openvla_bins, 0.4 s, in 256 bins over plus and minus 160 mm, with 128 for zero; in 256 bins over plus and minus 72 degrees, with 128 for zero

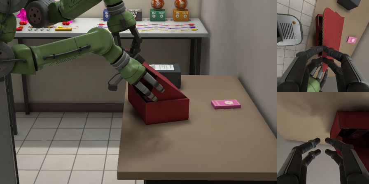R 55 1 1370, 67 60 43, -32 -29 90, 11, tips 18 -14 147, 18 14 146, -18 13 146, -18 -14 146. L -24 -134 1464, 30 86 42, 91 -38 14, 0, tips 18 5 146, 18 -5 146, -18 -5 146, -18 5 147. Base. Camera 625, 0 -93 -36

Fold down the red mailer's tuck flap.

188 116 143 131 116 156 23 128 128 128 128 128 128 128 128 128 128 128 128 128 128 128 128 128 128 0 128 128 128 128 127 129 128 128 128 128 128 128 128 128 128
